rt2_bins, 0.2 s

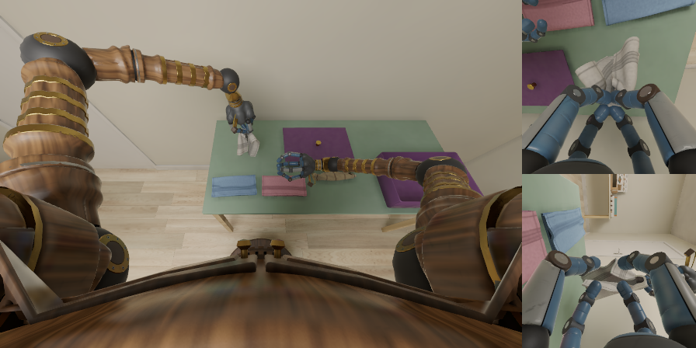R 567 -104 982, 0 100 -9, 71 6 70, 45, tips 0 -32 179, 32 0 179, 0 32 179, -32 0 179. L 717 75 1106, 8 -15 -99, -62 77 -17, 6, tips 0 15 175, 10 4 173, -2 -11 173, -13 -2 174. Base. Head 0 62. Camera 103 -1 1787, 46 0 -89, 0 -100 0

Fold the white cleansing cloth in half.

0 128 128 128 128 128 128 196 128 128 128 128 128 128 128 128 128 128 128 128 115 129 144 122 130 131 255 128 128 128 128 128 128 128 128 128 128 128 128 128 128 128 128 128
